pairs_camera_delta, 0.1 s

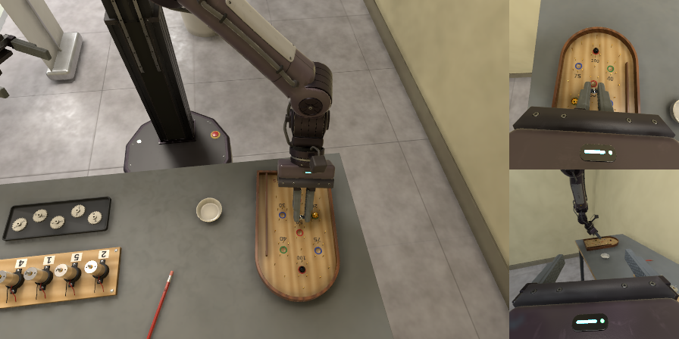R -445 -188 585, 95 30 -3, -27 78 -57, 110. L 102 99 661, -2 95 32, -100 -2 1, 12. Camera 1508, 1 -48 -87

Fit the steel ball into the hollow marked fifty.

R: position x=+0 y=+0 z=+0 rotation rx=-0.1 ry=+0.0 rz=+0.0 | L: position x=+0 y=+4 z=-1 grip=-12
